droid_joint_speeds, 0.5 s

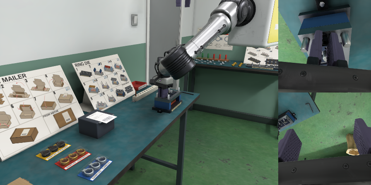R joints 123 24 -108 69 119 -98 42, 598 -170 1394, 0 0 -100, 0 -100 0, 94. L joints 3 61 -35 122 49 -83 131, 320 345 893, 0 0 -100, 100 -7 0, 12. Torso joints 462. Base. Camera -418 1217 1271, 69 -65 -31, -68 -73 0

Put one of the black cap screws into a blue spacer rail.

[0.00, 0.00, 0.00, 0.00, 0.00, 0.00, 0.00, 0.00, 0.26, 0.13, -0.35, -0.01, 0.06, 0.15, -1.97, 1.00, 0.000, 0.000, 0.000, 0.000]
